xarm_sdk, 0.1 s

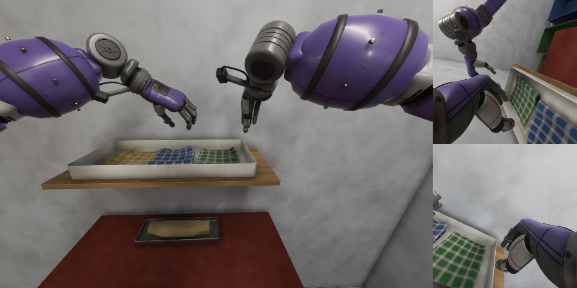R 557 -92 526, 29 0 -96, 94 -16 29, 30, tips 15 25 125, 21 69 126, 4 70 126, -12 70 122. L 557 112 525, 60 -12 -79, 20 98 0, 40, tips 15 -19 124, 21 -75 125, 4 -75 125, -12 -76 122. Base. Head 0 20. Camera 116 0 621, 94 0 -34, 0 -100 0
right.set_servo_cartesian([557.3, -92.3, 525.6, 163.1, -2.7, 81.5])
right.set_gripper_position(265)
right.move_thumb(15.2, 24.6, 124.9)
right.move_index(20.9, 69.4, 125.5)
right.move_middle(3.7, 69.6, 125.6)
right.move_ring(-12.4, 70.1, 121.6)
left.set_servo_cartesian([557.0, 111.6, 525.5, 179.9, 37.5, 168.3])
left.set_gripper_position(356)
left.move_thumb(15.0, -19.5, 124.2)
left.move_index(20.9, -74.7, 125.5)
left.move_middle(3.9, -74.7, 125.2)
left.move_ring(-12.4, -75.5, 121.9)
base.move(0.0, 0.0, 0.0)
head.move(-0.1, 20.0)

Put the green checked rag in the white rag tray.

right.set_servo_cartesian([529.1, -97.1, 526.6, 163.1, -2.7, 81.4])
right.set_gripper_position(526)
right.move_thumb(15.2, 6.9, 124.9)
right.move_index(20.9, 86.2, 125.6)
right.move_middle(3.7, 86.8, 125.7)
right.move_ring(-12.4, 86.2, 121.6)
left.set_servo_cartesian([528.8, 121.1, 527.0, 180.0, 37.5, 168.3])
left.set_gripper_position(607)
left.move_thumb(15.0, -4.7, 124.1)
left.move_index(20.9, -89.3, 125.4)
left.move_middle(3.9, -89.7, 125.2)
left.move_ring(-12.4, -89.1, 121.9)
base.move(-0.2, 0.0, 0.0)
head.move(-0.1, 20.1)
